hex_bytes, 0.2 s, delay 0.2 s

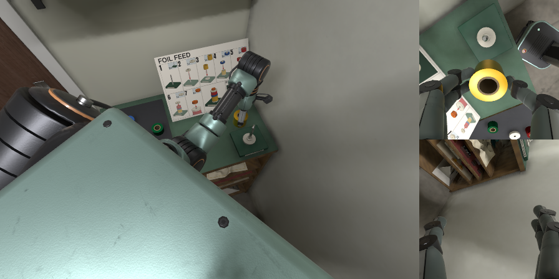R 215 795 -93, 21 52 83, 38 -82 43, 126, tips 0 -75 146, 12 74 147, -12 74 147. L 121 622 439, 0 100 0, -24 0 -97, 45, tips 0 31 145, 12 -29 146, -12 -32 147. Base. Head 39 61. Camera 822, 0 88 48, 100 0 0

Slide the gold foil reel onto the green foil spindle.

8008008008008008000008008008008008008008008008008057FE803800800800C2D800800800800800800800800800800800800800800
